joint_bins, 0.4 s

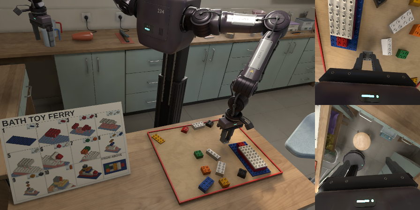R joints -34 140 25 90 -68 40 124, 512 -369 362, 0 0 -100, 0 -100 0, 110. L joints 53 109 -97 112 -46 -4 -27, 214 516 74, 0 0 -100, 88 -47 0, 25. Torso joints 849. Base. Camera 1053 685 779, -68 -46 -57, -60 79 8

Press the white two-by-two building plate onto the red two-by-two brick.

128 129 128 127 128 129 128 255 120 147 111 105 150 154 71 44 127 128 128 128
